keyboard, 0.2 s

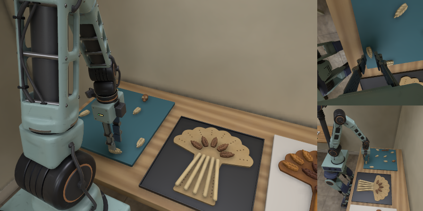R -158 600 597, -1 100 0, 34 0 94, 30. Base. Camera 674, -1 60 80, 100 1 0

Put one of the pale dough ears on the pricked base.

> a2 f8 w1
